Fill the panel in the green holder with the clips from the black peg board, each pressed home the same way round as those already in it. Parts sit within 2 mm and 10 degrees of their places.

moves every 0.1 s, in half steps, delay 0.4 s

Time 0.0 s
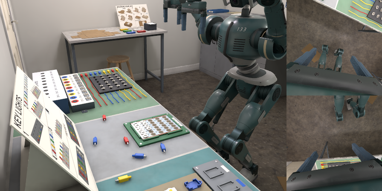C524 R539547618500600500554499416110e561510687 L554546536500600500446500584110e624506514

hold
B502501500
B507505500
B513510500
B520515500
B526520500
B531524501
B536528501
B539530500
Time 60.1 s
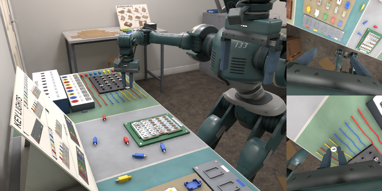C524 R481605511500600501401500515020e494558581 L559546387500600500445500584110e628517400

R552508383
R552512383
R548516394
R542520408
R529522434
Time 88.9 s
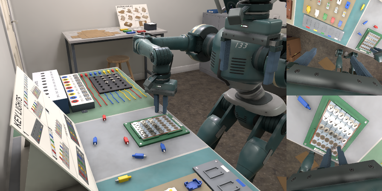C524 R517608452500600501404500529020e499557525 L559546387500600500445500584110e628517400

R500514494
R500512500
R500510503
R499506501
hold
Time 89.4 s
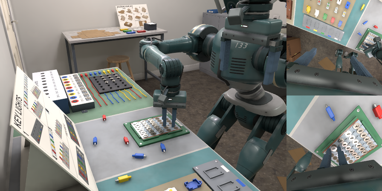C524 R521613443500600500401500514020e504560515 L559546387500600500445500584110e628517400

hold
R500502500
R500506503
R500508503
R500506500
hold
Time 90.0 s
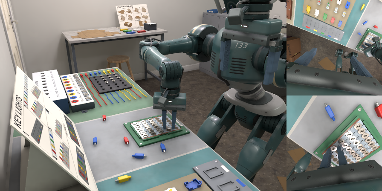C524 R521615443500600500401500514020e504561516 L559546387500600500445500584110e628517400

R500502500500500500510
R500502500500500500504
hold
hold
R500498500
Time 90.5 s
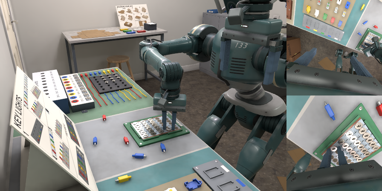C524 R521616443500600500401500514022e503561516 L559546387500600500445500584110e628517400

R499494499
R499488499
hold
R500496500
R500500500500500500487
hold
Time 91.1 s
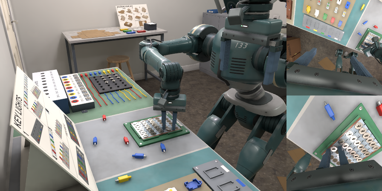C524 R520615443500600500401500514024e503561516 L559546387500600500445500584110e628517400

R500500500
hold
hold
R500506500
R500514500
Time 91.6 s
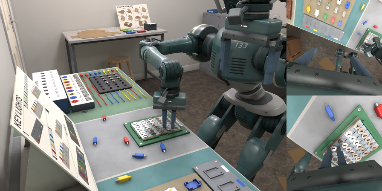C524 R520614443500600500401500514011e504561516 L559546387500600500445500584110e628517400

R500520500
R500530500
R500532500
hold
hold
hold
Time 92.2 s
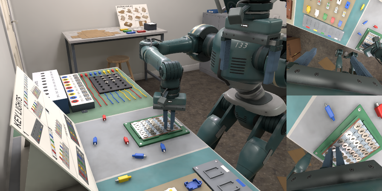C524 R520615443500600499401500514011e503561516 L559546387500600500445500584110e628517400

R500518500
R500504500
R500498500
R500492500
R500490500
R500492500500500500513
